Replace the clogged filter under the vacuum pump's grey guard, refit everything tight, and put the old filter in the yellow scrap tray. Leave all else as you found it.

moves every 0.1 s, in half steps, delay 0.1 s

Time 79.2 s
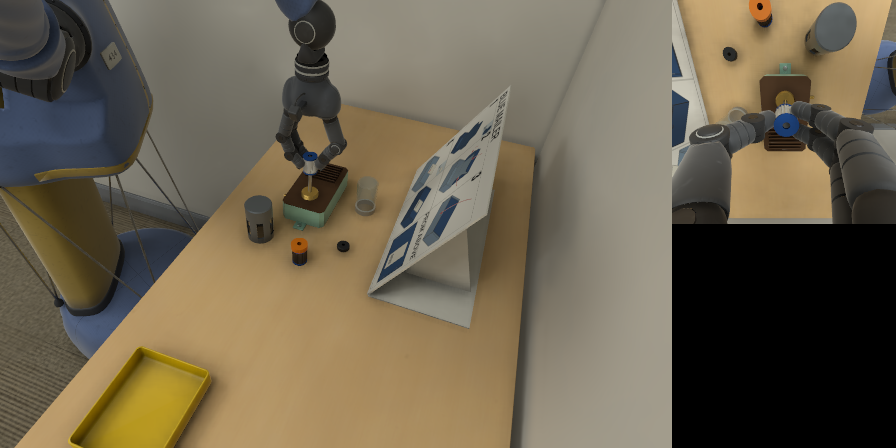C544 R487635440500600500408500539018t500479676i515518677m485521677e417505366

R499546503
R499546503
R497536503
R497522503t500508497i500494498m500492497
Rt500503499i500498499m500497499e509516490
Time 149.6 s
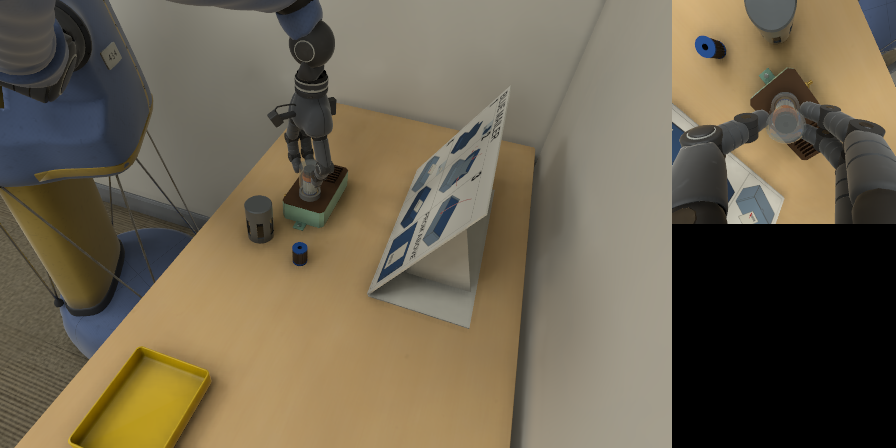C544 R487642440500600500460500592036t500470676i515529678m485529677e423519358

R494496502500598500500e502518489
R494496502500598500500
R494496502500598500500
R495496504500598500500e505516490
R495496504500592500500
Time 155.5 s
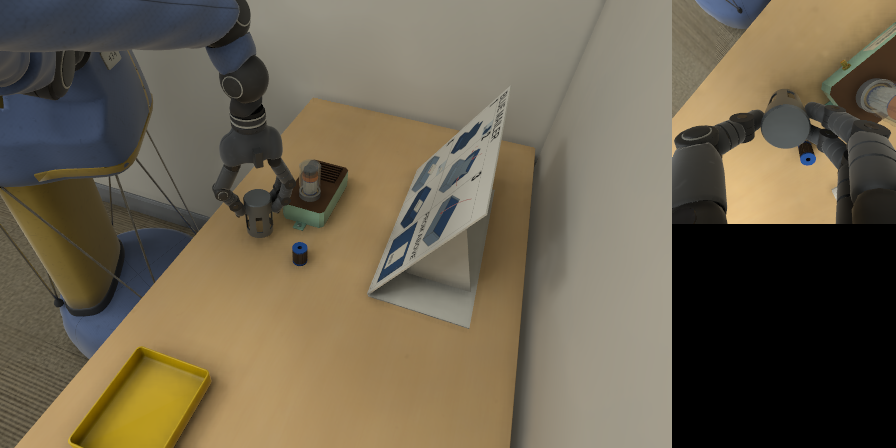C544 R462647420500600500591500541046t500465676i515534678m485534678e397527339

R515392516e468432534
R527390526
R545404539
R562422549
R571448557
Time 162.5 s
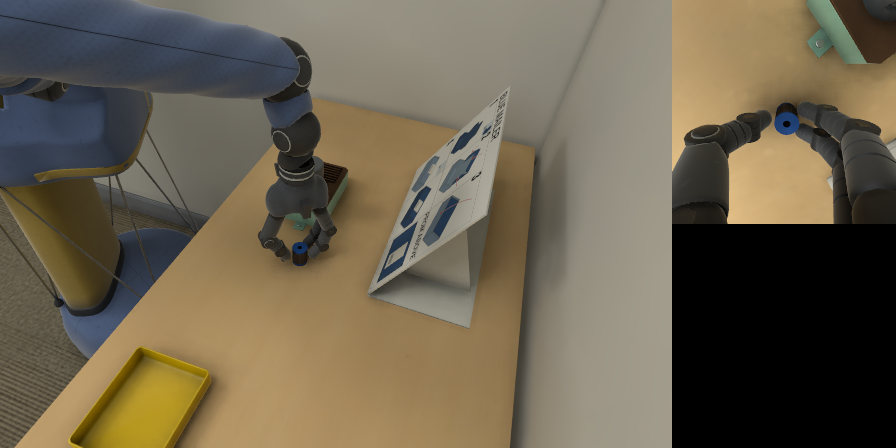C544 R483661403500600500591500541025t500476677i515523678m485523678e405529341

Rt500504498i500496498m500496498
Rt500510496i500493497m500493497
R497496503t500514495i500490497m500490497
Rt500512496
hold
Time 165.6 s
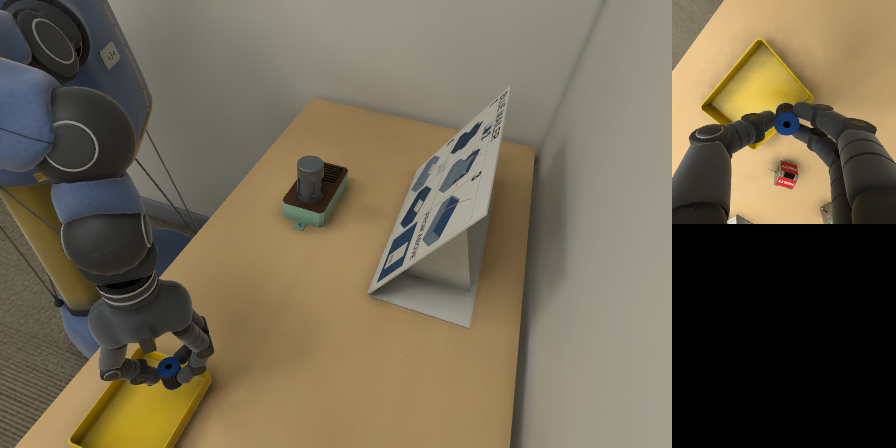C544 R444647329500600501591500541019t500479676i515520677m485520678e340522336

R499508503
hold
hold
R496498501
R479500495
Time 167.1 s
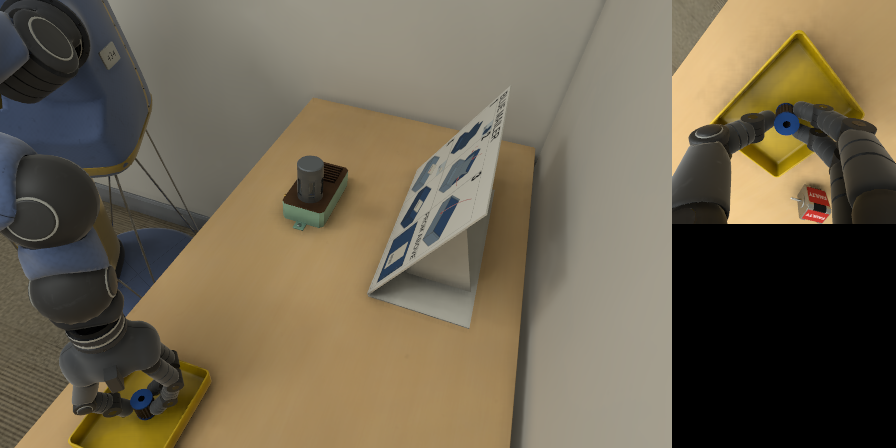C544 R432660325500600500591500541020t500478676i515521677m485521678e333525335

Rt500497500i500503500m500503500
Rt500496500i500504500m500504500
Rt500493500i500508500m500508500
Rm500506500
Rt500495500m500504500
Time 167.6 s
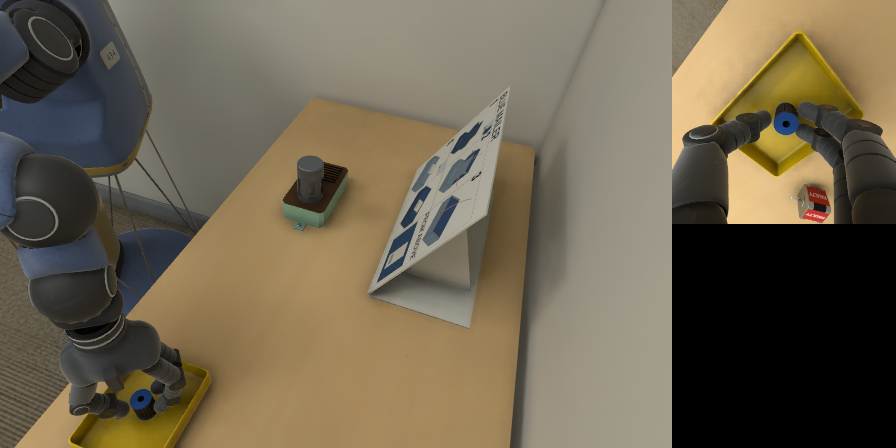C544 R432660325500600500591500541034t500471676i515528678m485528678e333525335

hold
hold
hold
R499482503
R499462503
R499434503
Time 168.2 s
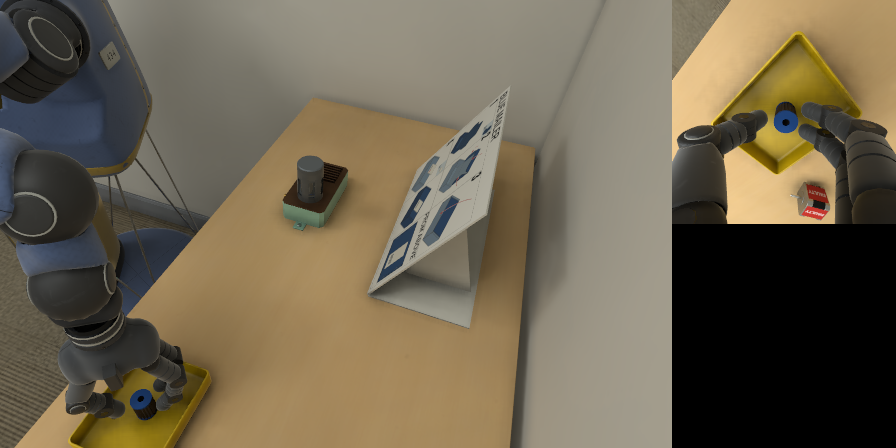C544 R432658325500600500591500541040t500468676i515530678m485530678e333524335

R499414503t500495500i500505500m500506500
R498408501t500486500i500514500m500514500
R499416503t500479500i500521500m500521500
R500430500t500478500i500522500m500522500
R500446500
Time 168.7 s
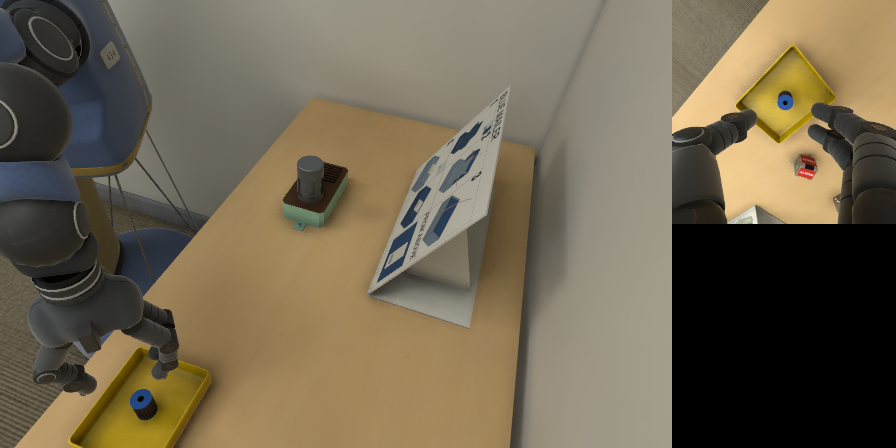C544 R432637325500600500591500542073t500451676i515547678m485547678e328515342

R498464501t500493500
R499476503i500503500
hold
hold
hold
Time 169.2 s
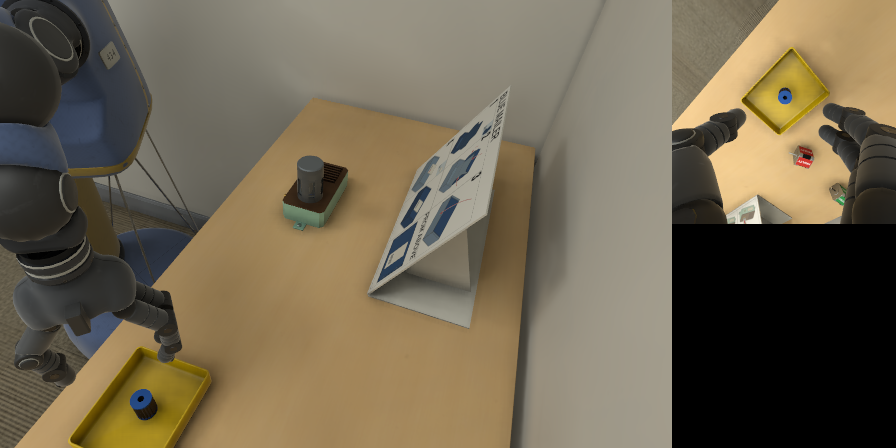C544 R432630325500600500591500541094t500441676i515558678m485558678e327512345

R498496501
hold
R499496503
hold
hold
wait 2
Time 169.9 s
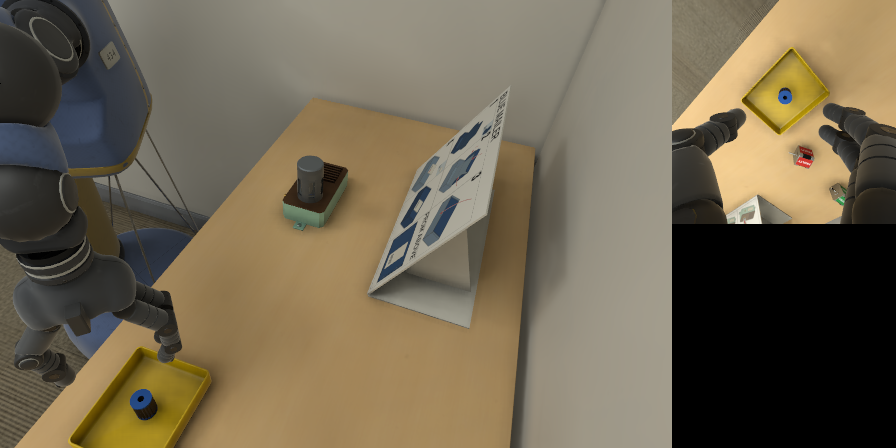C544 R432630325500600500591500541094t500441676i515558678m485558678e327512345

hold
hold
hold
hold
hold
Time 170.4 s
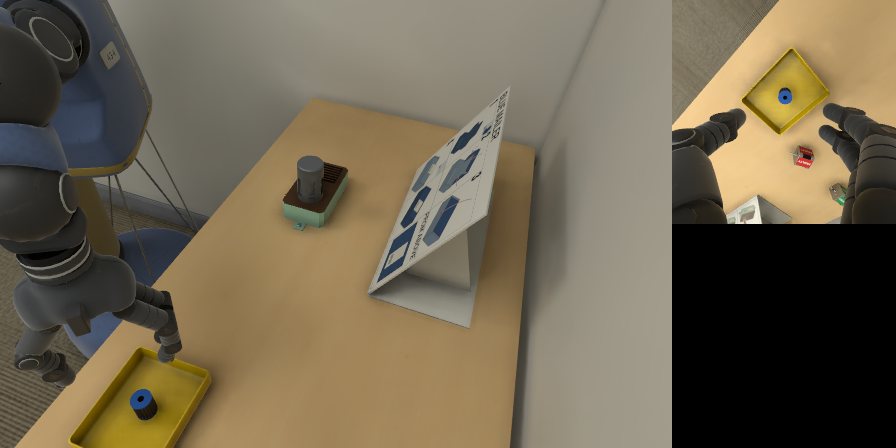C544 R432630325500600500591500541094t500441676i515558678m485558678e327512345

done
